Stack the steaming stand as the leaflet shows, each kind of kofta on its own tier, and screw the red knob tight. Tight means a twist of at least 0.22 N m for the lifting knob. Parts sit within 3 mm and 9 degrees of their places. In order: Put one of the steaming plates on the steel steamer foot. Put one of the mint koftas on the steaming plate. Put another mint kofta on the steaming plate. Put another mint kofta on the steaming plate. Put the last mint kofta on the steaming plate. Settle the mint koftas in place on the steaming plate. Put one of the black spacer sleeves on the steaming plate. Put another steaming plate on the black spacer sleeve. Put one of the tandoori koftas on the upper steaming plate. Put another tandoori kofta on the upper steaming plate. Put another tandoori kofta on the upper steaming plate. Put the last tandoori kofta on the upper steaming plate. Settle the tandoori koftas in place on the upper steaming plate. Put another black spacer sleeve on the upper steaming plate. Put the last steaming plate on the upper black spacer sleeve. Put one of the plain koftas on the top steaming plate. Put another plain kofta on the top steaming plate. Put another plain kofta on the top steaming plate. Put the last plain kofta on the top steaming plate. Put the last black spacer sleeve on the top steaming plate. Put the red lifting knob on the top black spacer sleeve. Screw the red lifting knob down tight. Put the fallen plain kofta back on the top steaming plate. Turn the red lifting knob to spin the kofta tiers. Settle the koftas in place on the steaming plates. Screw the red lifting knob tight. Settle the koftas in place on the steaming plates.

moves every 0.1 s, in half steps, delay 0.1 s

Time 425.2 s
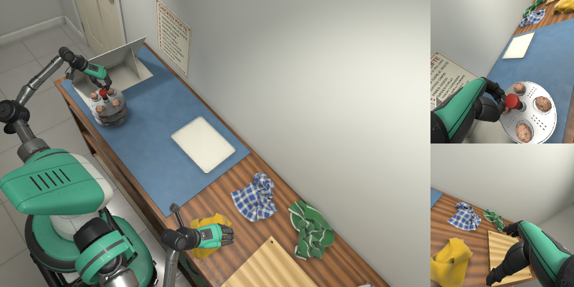C559 R529762312523597507593476528096t515488623i521606624m504606625r487607622l472604602e486769231 L396784488502600500401502489000t515450619i522436624m506443623r490457556l478458551e321765428

L499504493499484501500t502499501i500504500m500501500
L497504491499482501500t502501501i500503500
L497504491500480503500t502508502i501500500m500496501r500501502l500501501
L499504493499474501500t501521504i501494501m500489502r500504504l500501503
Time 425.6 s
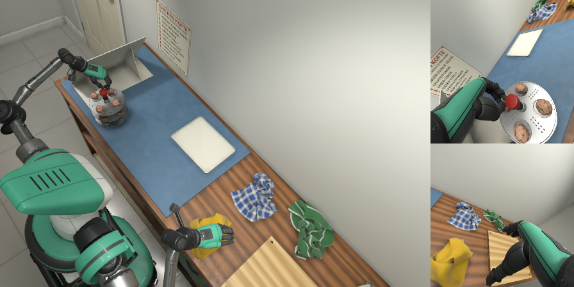C559 R529762312523597507593476528096t515488623i521606624m504606625r487607622l472604602e486769231 L396784487501600500403501477000t514450620i523435625m506442624r490457556l478458551e319763425

L499504493499460501500t501529505i501490501m500484502r500502508l501503506
L499502493499444501500t503531505r500501507l501502507
L499500493500440500500t506526502m500493500
L499498496500448500500t501500500i500502500m500505500r500500503l500500503
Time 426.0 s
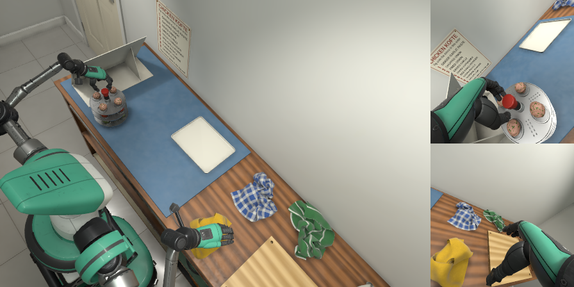C559 R529761312523597507593476528096t515488623i521606624m504606625r487607622l472604602e486769231 L396784487500600500414500449038t515479625i524424626m506427626r490460564l479461558e316758421

L499500499500470500500t500492500i500501500m500506500
Lt499491500
Lt500498500i500502500
L499498499500502500500t500495499i500506499m500503499r500500499l500500499
